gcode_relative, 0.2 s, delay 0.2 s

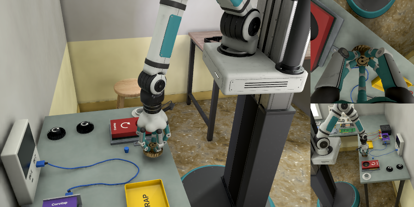R 402 236 57, 0 0 -100, 20 98 -1, 28, tips 0 -21 146, 22 -7 146, 13 18 146, -13 18 147, -21 -7 146. Base. Camera 448 994 686, -6 -85 -52, -100 7 0

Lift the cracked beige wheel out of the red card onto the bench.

G91 G1 X-0.3 Y-0.3 Z-6.8 A0.0 B0.0 C0.0 S13.4
